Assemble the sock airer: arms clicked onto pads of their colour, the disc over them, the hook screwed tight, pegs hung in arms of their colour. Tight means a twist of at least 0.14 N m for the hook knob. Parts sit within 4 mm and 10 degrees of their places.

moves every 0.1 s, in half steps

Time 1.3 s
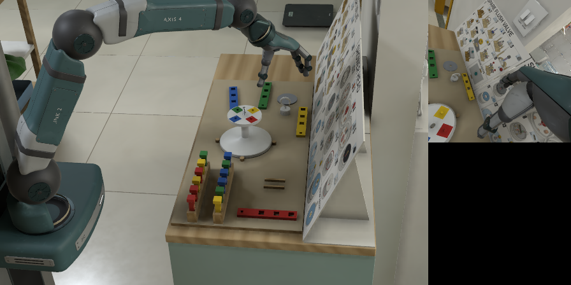C536 R530712606500600500590500543096t515488623i521606624m504606625e425651553

hold
Rm500498500
Ri498500500m500481499
Ri496500500m500456485
Ri495500500m501445462
Rm502459456
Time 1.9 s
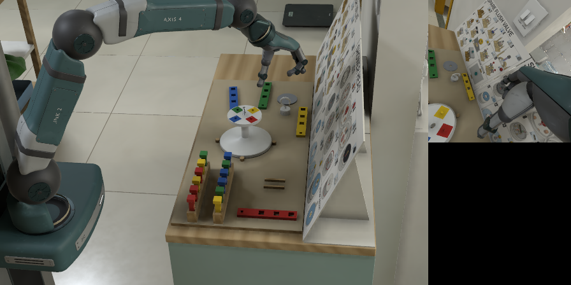C536 R530712606500600500590500543076t515488623i517605624m505553600e425651553

Ri498500500
hold
Rm501498493
Rm500500495
R500498500
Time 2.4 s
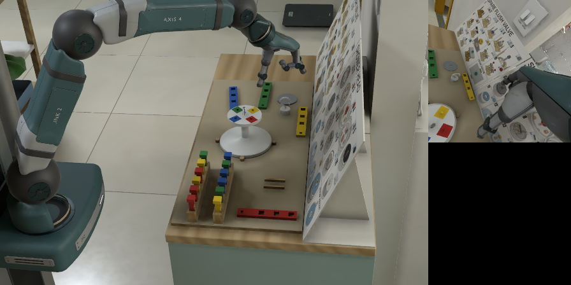C536 R530712606500600500590500543072t515488623i516605624m506543575e425651553

R500490500e500490500
R500480500e500480500
R500472500e500470500
R500464500e500464500
R500456500e500458500
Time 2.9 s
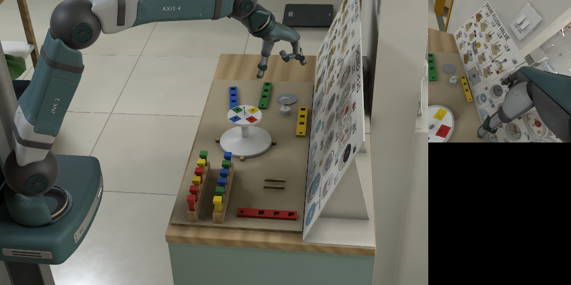C536 R530705606500600500590500543072t515488623i516605624m506544575e426645553

R498448499e498456499
R498448499e498458499
R500454500e500460500
R502458501e500460500
R500460500e500458500
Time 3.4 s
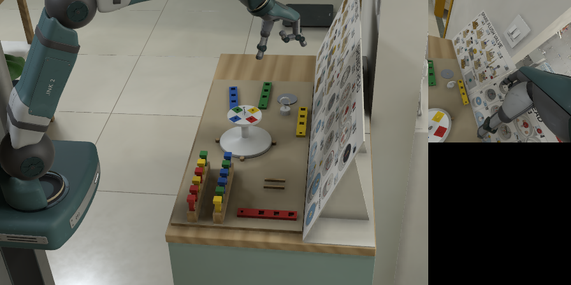C536 R530692606500600500590500543072t515488623i516605624m506544575e425634553

R500458500e500458500
R501458498e500458500
R501458498e500458500
R500460500e500458500
R500458500e500458500
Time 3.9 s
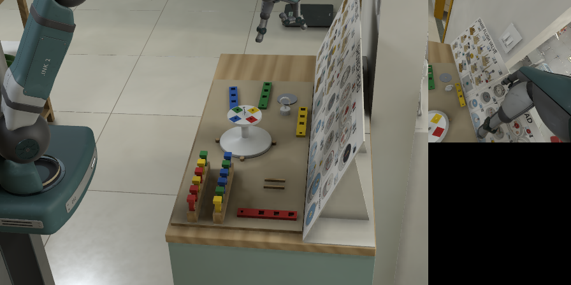C536 R530681606500600500590500543072t515488623i516605624m506544575e425623553

R500458500e500458500
R500456500e500458500
R500460500e500458500
R500458500e500458500
R500458500e500458500
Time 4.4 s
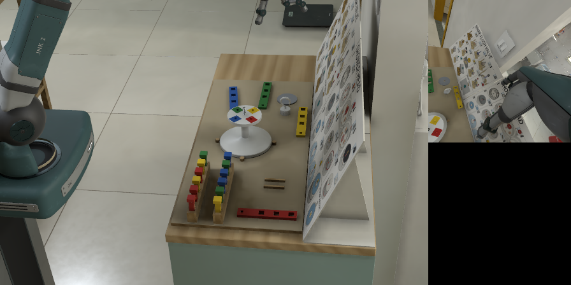C536 R530670606500600500590500543072t515488623i516605624m506544575e425612553

R498458499e500458500
R498460499e500458500
R500460500e500458500
R500460500e500458500
R500458500e500458500
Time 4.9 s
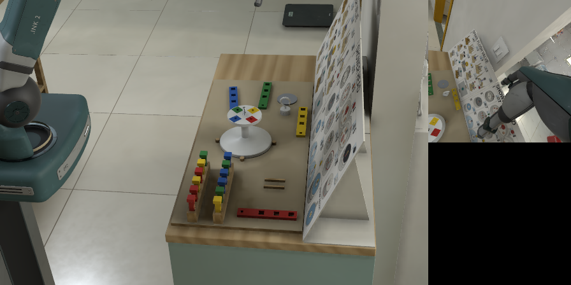C536 R530659606500600500590500543072t515488623i516605624m506544575e425600553

R500456500e500458500
R500456500e500458500
R500462500e500458500
R501472498e502458501
R501482498e502470501
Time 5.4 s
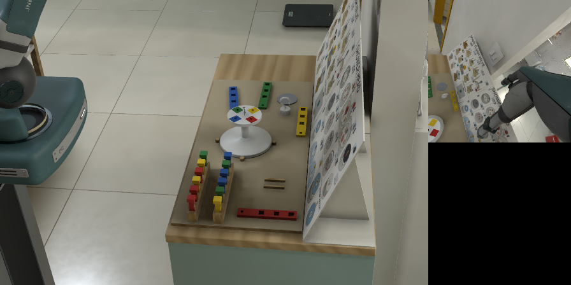C536 R530649606500600500590500543072t515488623i516605624m506544575e425589553

R500490500
hold
hold
hold
hold
R482514526498494503500t500508501i499493501
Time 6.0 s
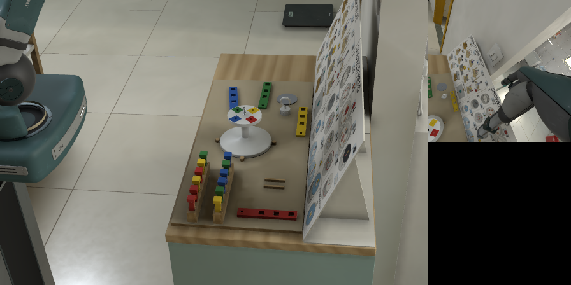C536 R530648606500600500590500543072t515488623i516605624m506544575e426588553

R462530554497488505500t500512501i499489501
R449542572496484507500t500514501i500487501
R439544580495482509500t500511497i500487493
R426550586494480510500t500511491i500487487
R416554592494478510500t501513483i501488483
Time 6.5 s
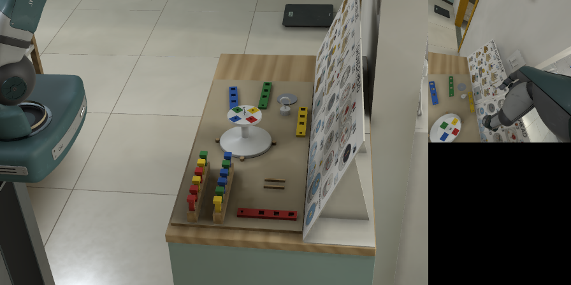C536 R516659624494600495583508556042t515507621i515584619m506544575e425589560

R403558593493476512500i501490489
R394560592491476511500t500511490i501492495
R385562589491474511500t499503497i500497499
R376564584491474511500t500503499i500497500
R369562577489474510500i500498499
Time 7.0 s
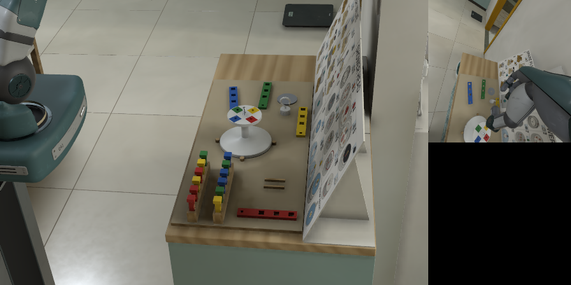C536 R488676646486598484566521572024t516519607i516573608m506544575e421591570

R364562569488472512500t501506499i501493498m500500497
R363562559487472511500t500501499i500498499m500500499
R362560549488474509500t500505499i501495499m500500498
R364556539489474507500t500500501i499503501m500500502
R365554530489474507500t500500501
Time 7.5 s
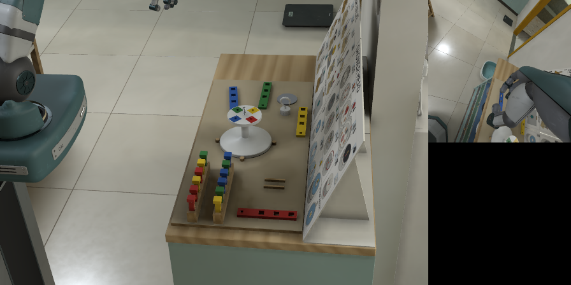C536 R453692660484594469544535583017t516524606i517568607m506544573e414594580

R373550520487476506500
R379546513488478504500
R389542505490480505500
R400536499491482504500
R415532497492484502500
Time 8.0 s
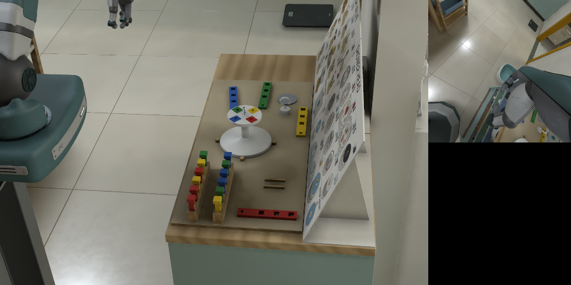C536 R423704662487589457525545586020t516522607i517572608m506544575e405596587

R430526495492486502500
R458514496495492501500
hold
hold
R500500500
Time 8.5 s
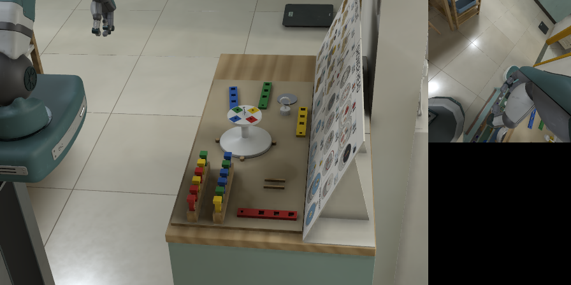C536 R413707661490587452519549585020t516522607i517572608m506544575e402597589

hold
B500500497
B500500491
B500500484
B500500477
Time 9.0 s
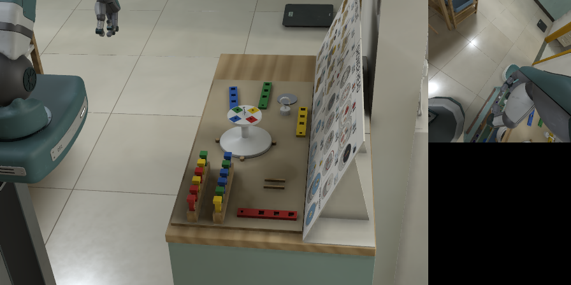C536 R417707660488587453522549585020t516522607i517572608m506544575e403597589

B500500471
B500500464
R503500499 B500500459
B500500453
B500500448
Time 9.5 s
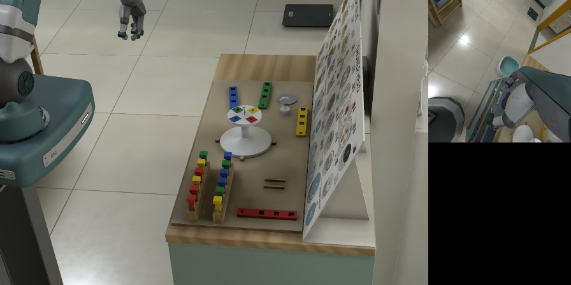C536 R435708652481587455534549580020t516522607i517572608m506544575e409597584

B500500442
B500500437
R501498498 B500500433
B500500429
B500500426
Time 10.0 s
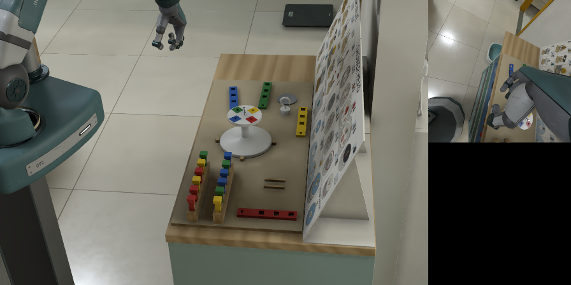C536 R461707634471587461552549570020t516522607i517572608m506544575e419597575

B500500423
B500500420
B500500417
B500500415
B500500414
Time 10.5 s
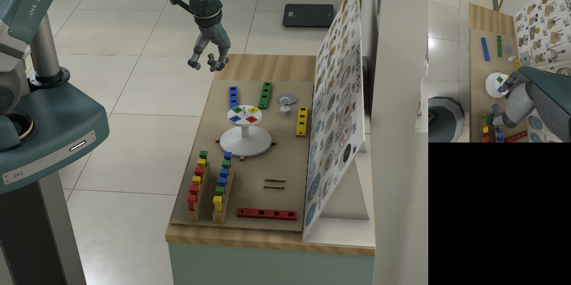C536 R485707604460587472571549551020t516522607i517572608m506544575e428597560

B500500413
B500500413
B500500414
B500500415
R498500499 B500500416
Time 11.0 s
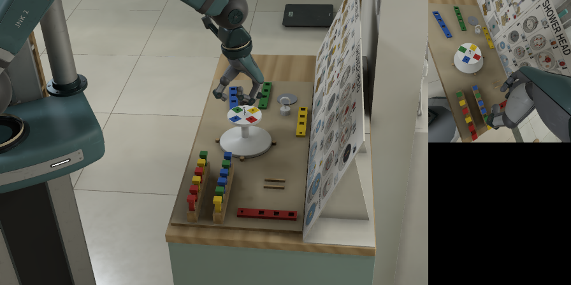C536 R500707566453587486583549526020t516522607i517572608m506544575e432597543

B500500417
B500500419
B500500422
B500500426
B500500429
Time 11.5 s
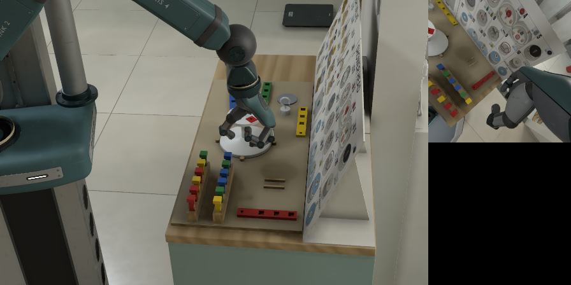C536 R502707529451587500587549501020t516522607i517572608m506544575e430597526

B500500434
B500500439
B500500444
B500500448
B500500454
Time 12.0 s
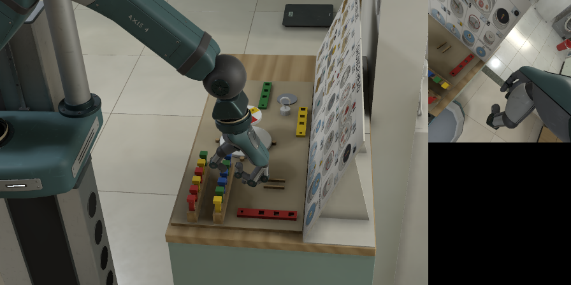C536 R497707502452587510585549482020t516522607i517572608m506544575e426597514

B500500460
R501500503 B500500466
B500500472
B500500478
B500500485
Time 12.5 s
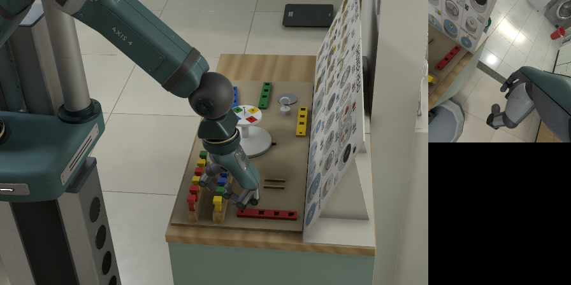C536 R493707490454587515583549473020t516522607i517572608m506544575e423597509

B500500492
B503500498
B512500500
B525500501
B539500501
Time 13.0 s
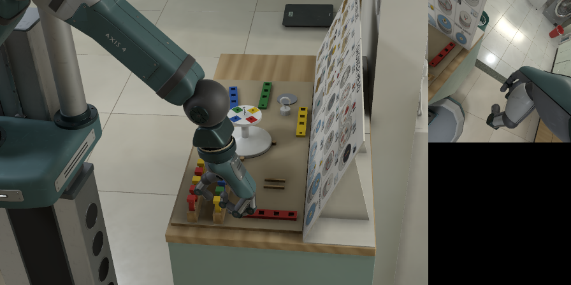C536 R490707482454587515583549472020t516522607i517572608m506544575e421597503

B550500501
B557500501
B561500501
B561500501
B558500501
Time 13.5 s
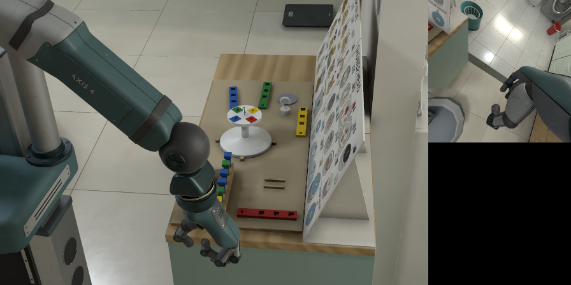C536 R482707452454587515583549473020t516522607i517572608m506544575e413597474

R501500503 B551500501
B541500500
B529500500
B515500500
B504500504
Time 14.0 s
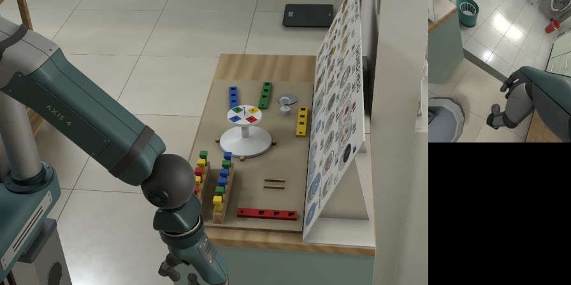C536 R478708437454587515583549473020t516522607i517572608m506544575e409597456

B499500513
B499500526
R500498500 B500500538
B500500549
B500500559
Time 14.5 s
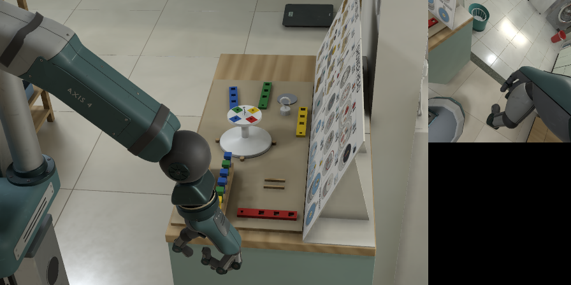C536 R484707453452587509586549484020t516522607i517572608m506544575e412597461

R501500503500498500500 B500500567
B500500572
B500500576
R499500502 B500500579
B500500578
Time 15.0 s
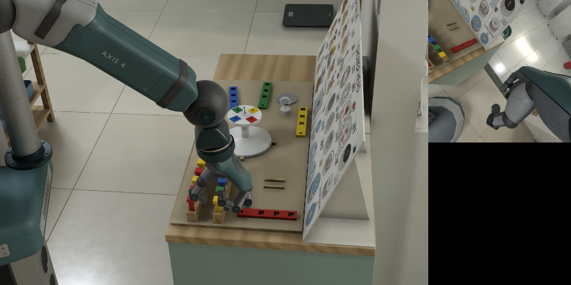C536 R489707488451587495587549508020t516522607i517572608m506544575e417597476

B500500577
B500500572
B500500567
B500500558
B500500549
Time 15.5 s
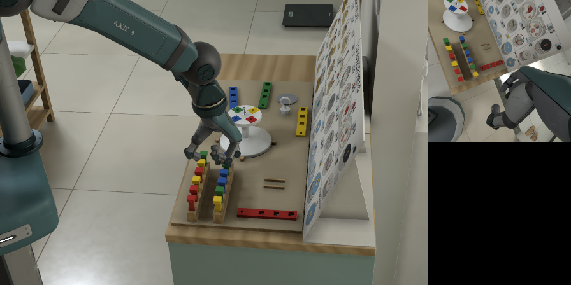C536 R485707519454587484582549529020t516522607i517572608m506544575e418597490

R499500497 B500500539
B500500527
B500500514
R500498496500502500500
hold
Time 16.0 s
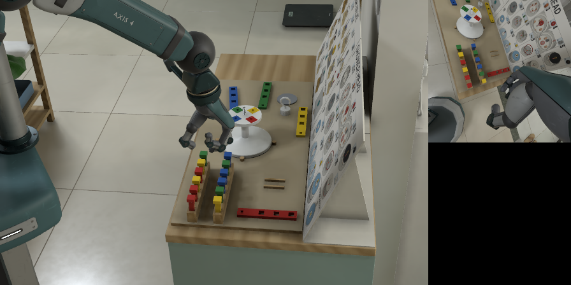C536 R482707527455587481580549534020t516522607i517572608m506544575e417597495

R500500500
hold
hold
hold
R510516504503500495500
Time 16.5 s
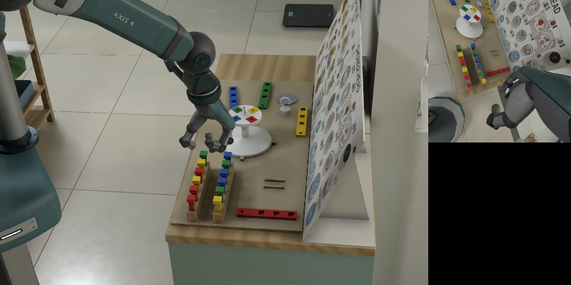C536 R483708527456588481581548534020t516522607i517572608m506544575e417597495

R520536510505500489500
R533562515507498481500
R543582517510498476500
R550596521511498471500
R555602524513498468500
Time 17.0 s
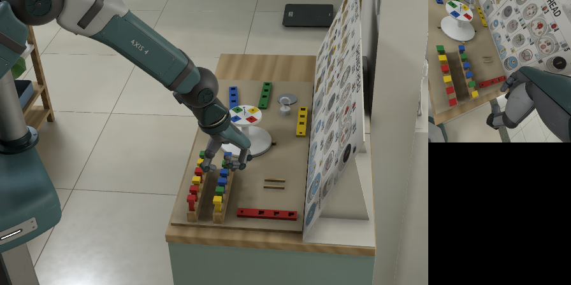C536 R494728532474596488587529539020t516522607i517572608m506544575e425605498

R557606526514498466500
R556604523514498466500
R547596519511498471500
R534584514508498479500
R518566509506500487500
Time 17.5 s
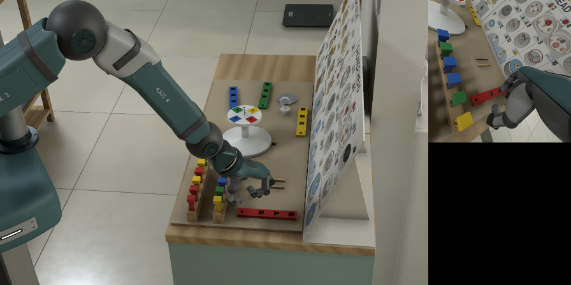C536 R507753538496600496591505542020t516522607i517572608m506544575e438625504

R506546501
R500524500
R500508500
hold
hold
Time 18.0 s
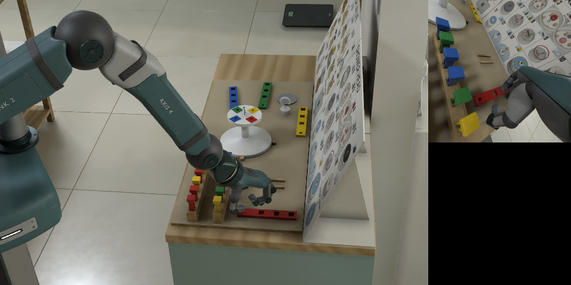C536 R507758538498600497591503542020t516522607i517572608m506544575e440630505

R501518498
R501534498
R500536500498498499500
R499526502
R503514511500498500500
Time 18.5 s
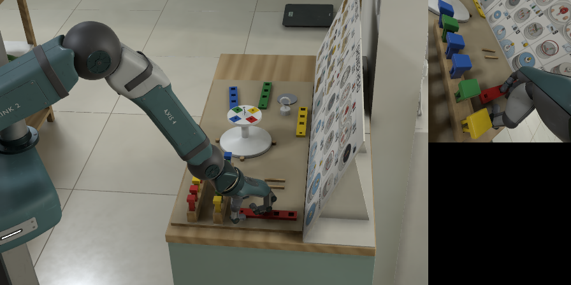C536 R508764538498600497590503543020t516522607i517571607m506544575e442635506

R508504521500498500500
R512502526500496500500i500501501
R513502529
R512502531500496500500
R510502530
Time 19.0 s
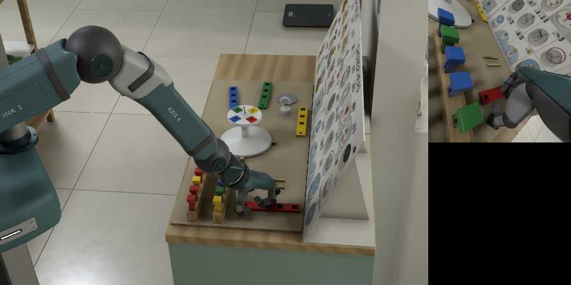C536 R511764545498600497589503545019t516522607i517570607m506544575e442639508

R506502518500498500500i499502501
R503500507i499503502
R499490502
R499478502
R500466500i500500499
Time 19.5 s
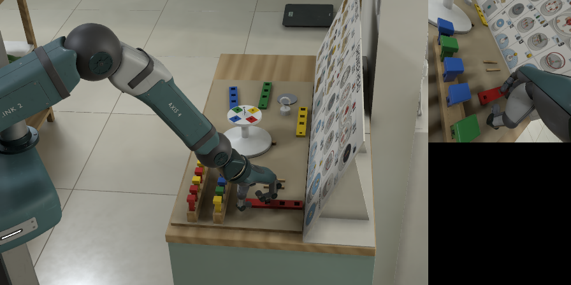C536 R511762547498600497589503546021t516522607i516573609m506544575e442638509

R500462500
R498474499i500499499
hold
hold
hold
R518492497500502500500
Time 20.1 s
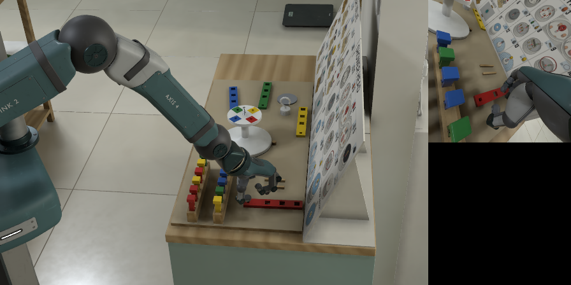C536 R511757547498600497589503546021t516522607i517572608m506544575e440634508

R536486494500504500500
R557480491500506500500
R567478490500506500500
R562488491500506500500
R547502491500506500500
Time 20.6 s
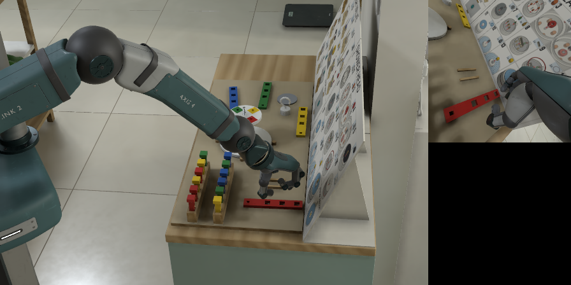C536 R525753545497600497591504542021t516522607i517572608m506544575e443639506

R525520494
R508530498
R500522500
hold
hold
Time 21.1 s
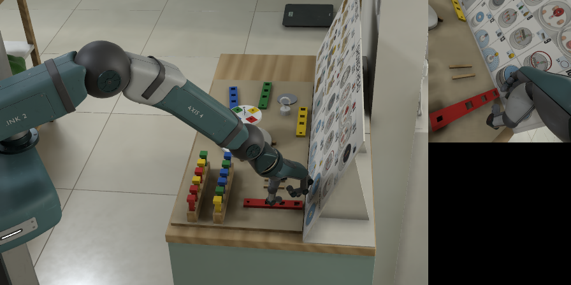C536 R529758544497600497591504540020t516522607i517572608m506544575e445644506

hold
R500500500500500500500
R500508500
R498526499
R498534499
R498530499
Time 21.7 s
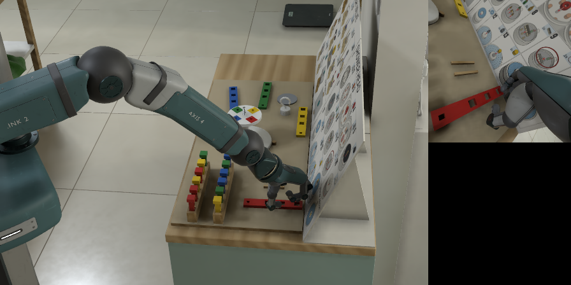C536 R528762544497600497591504540020t516522607i517572608m506544575e446648506

R495520492
R493506477501502498500
R489504465500504500500
R487504459499506502500
R487504459499506502500
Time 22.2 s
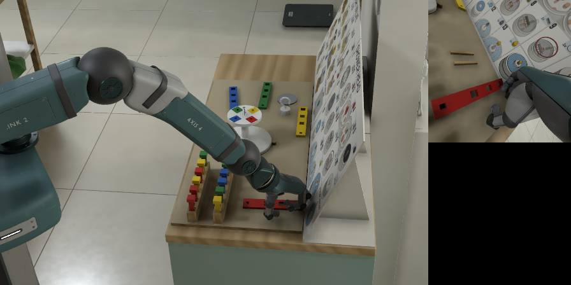C536 R527764538498600497592503538020t516522607i517572607m506544575e446647504

R489502460500506500500
R491498462500506500500
R491500462500506500500
R493500470
hold
